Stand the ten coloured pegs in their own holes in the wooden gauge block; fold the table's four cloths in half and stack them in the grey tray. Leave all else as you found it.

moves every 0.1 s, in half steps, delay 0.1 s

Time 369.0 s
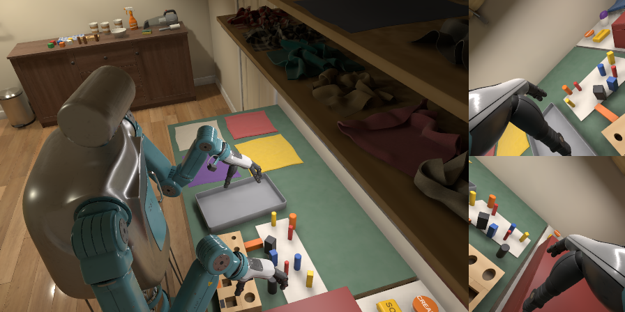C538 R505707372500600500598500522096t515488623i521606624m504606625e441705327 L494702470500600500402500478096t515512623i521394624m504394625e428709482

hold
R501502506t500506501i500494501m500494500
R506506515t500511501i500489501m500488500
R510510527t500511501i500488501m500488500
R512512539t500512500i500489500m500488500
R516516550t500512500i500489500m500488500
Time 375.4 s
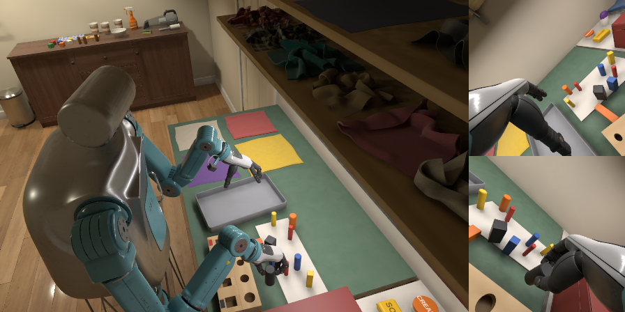C538 R512732401500600500598500522026t515526624i521566626m504566625e443711346 L494702470500600500402500478096t515512623i521394624m504394625e428709482

R438498461e452498449
R442500465
R452502469
R466508480
R483518489
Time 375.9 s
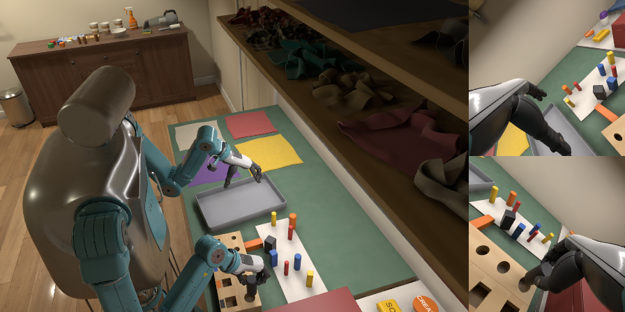C538 R498731392500600500598500522026t515526624i521566626m504566625e431711335 L494702470500600500402500478096t515512623i521394624m504394625e428709482

R495518496
hold
hold
hold
R500504500
R501508502
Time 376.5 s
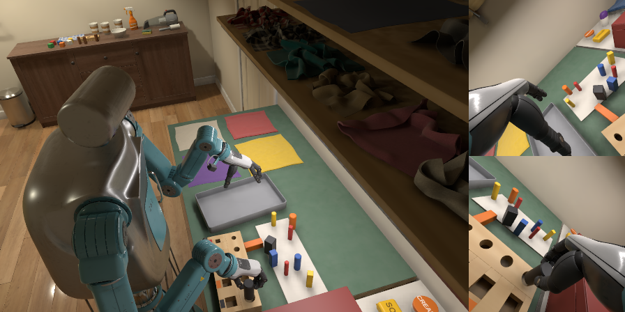C538 R497734391500600500598500522026t515526624i521566626m504566625e428710333 L494701470500600500402500478096t515512623i521394624m504394625e428709482

R499514503
R499516503t500511498
R500520500
R500520500
R500518500
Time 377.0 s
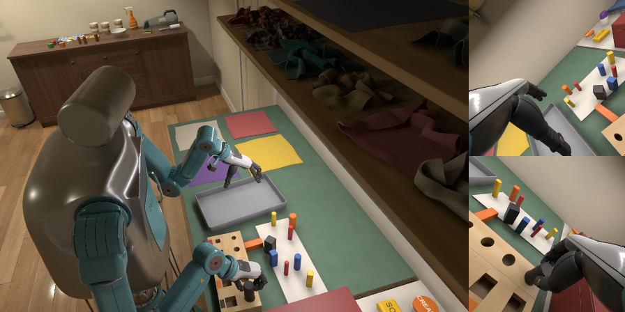C538 R497738391500600500598500522026t515526625i521566626m504566625e427710333 L494701470500600500402500478096t515512623i521394624m504394625e428709482

R500518500
R500520500
R500518500
R500514500
R500510500
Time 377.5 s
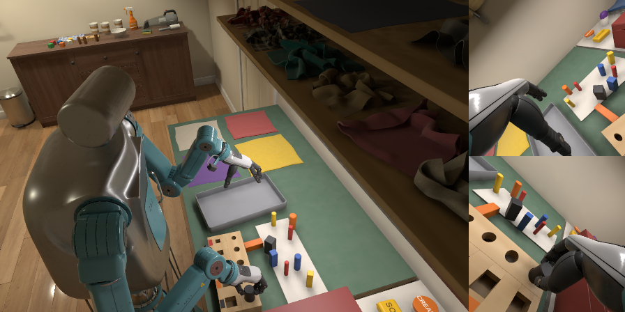C538 R497743391500600500598500522026t514526625i521566626m504566625e425710333 L494702470500600500402500478096t515512623i521394624m504394625e428709482

R500506500
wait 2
Rt501505499i500496499m500499500
Rt501500500i500499500m500499500
Rt500499500i500501500m500501500
Rt500499500i500502500m500502500
Rt500498500i500502500m500503500
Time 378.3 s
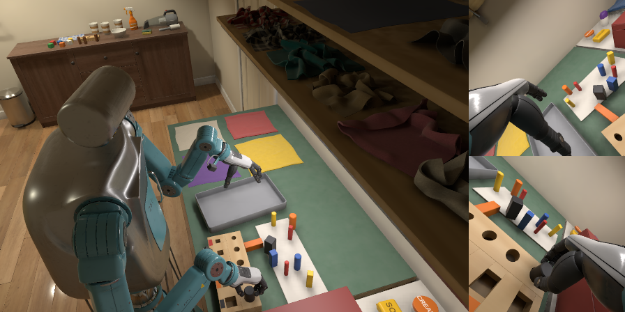C538 R497744391500600500598500522028t514524625i521567626m504567625e424710333 L494702470500600500402500478096t515512623i521394624m504394625e428709482

Rt500497500i500503500m500503500
Rt500495500i500506500m500505500
R500500500t501497500
Rt501499500
hold
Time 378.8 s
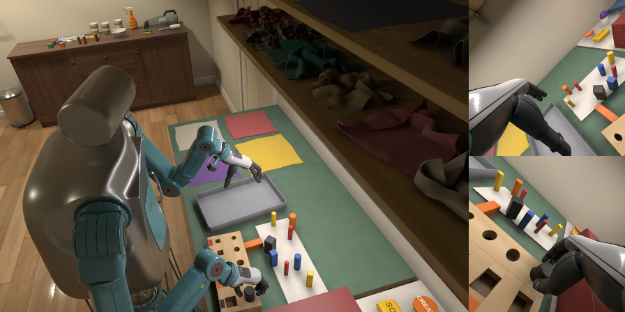C538 R497744391500600500598500522039t515520625i521574626m504573625e424710333 L494701470500600500402500478096t515512623i521394624m504394625e428709482

hold
Ri500499500
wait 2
R500496500
R500488500
R500476500
R500464500
R500464500
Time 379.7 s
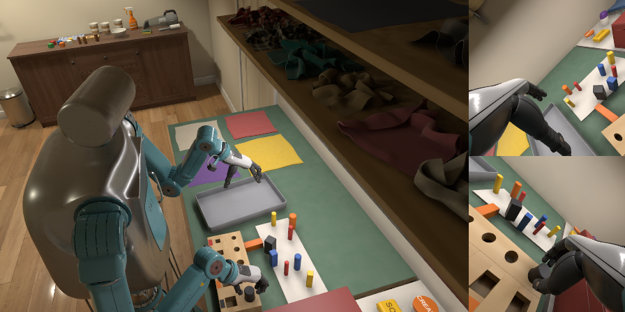C538 R497741391500600500598500522038t515520625i521573626m504573625e425710333 L494701470500600500402500478096t515512623i521394624m504394625e428709482

R500470500
R500482500
hold
R500498500
hold
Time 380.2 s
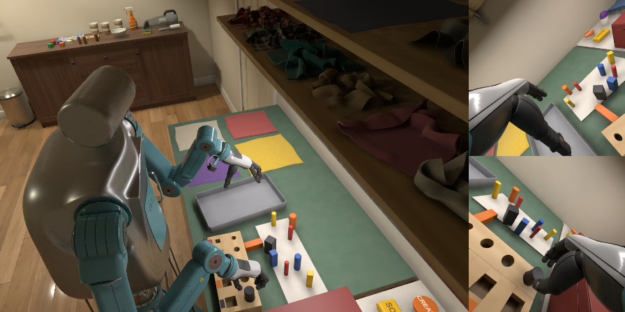C538 R497735391500600500598500522038t515520625i521573626m504573625e427710333 L494702470500600500402500478096t515512623i521394624m504394625e428709482

hold
R505498509500498500500t500498500i500502500m500502500
R512498518500496500500
R519496531500494500500
R523494538500492500500
R529492548500490500500
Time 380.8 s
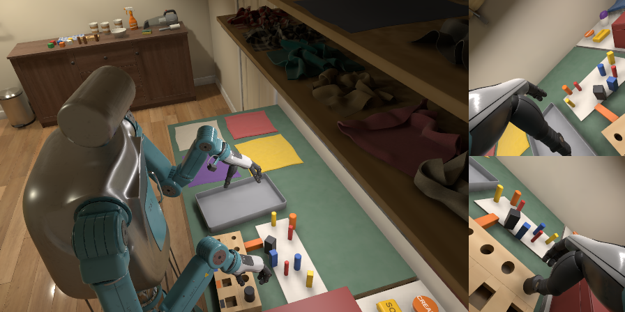C538 R500735396500600500597500525042t515518625i521575626m504575625e430711336 L494701470500600500402500478096t515512623i521394624m504394625e428709482

R535492556500490500500
R538492561500488500500
R538492561500488500500
R537490560502488499500
R535490561502488499500
